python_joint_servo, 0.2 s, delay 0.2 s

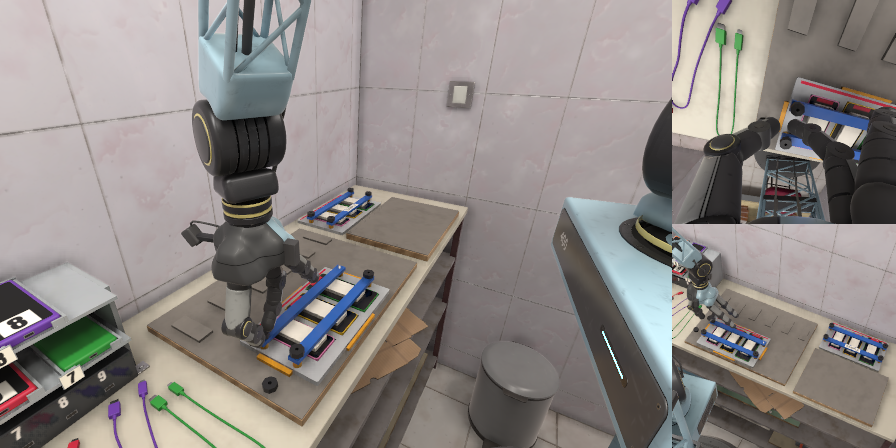R joints -42 37 -37 128 48 29 55, 552 92 91, 0 0 -100, 4 -100 0, 9, tips 0 -17 176, 30 118 163, 0 15 178, -30 125 157. Torso joints 481. Camera 309 418 447, 33 -84 -43, -93 -37 1
arm.servo_j([-0.731, 0.654, -0.642, 2.231, 0.830, 0.511, 0.962])
arm.gripper.move(0.009)
arm.move_thumb(0.000, -0.017, 0.176)
arm.move_index(0.030, 0.118, 0.163)
arm.move_middle(0.000, 0.015, 0.178)
arm.move_ring(-0.030, 0.125, 0.157)
torso.move(0.481)

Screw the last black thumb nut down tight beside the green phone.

arm.servo_j([-0.624, 0.595, -0.475, 2.249, 0.657, 0.437, 0.492])
arm.move_index(0.030, 0.121, 0.160)
arm.move_ring(-0.030, 0.124, 0.157)
